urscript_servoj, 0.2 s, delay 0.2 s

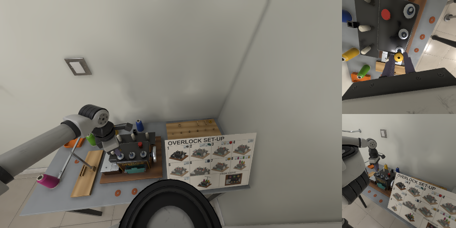R joints -108 110 93 131 77 75 -143, 509 238 215, 0 0 -100, -85 -52 0, 24. Torso joints 664. Base. Camera 250 -1 716, 69 -1 -72, -1 -100 0
servoj([-1.8774, 1.9114, 1.6186, 2.2921, 1.3405, 1.3165, -2.4945])
rq_move(200)
set_torso([0.664])
set_base([0.000, 0.000, 0.0000])

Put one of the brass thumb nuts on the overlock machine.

servoj([-1.8809, 1.8917, 1.6610, 2.2922, 1.3813, 1.2947, -2.4872])
rq_move(255)
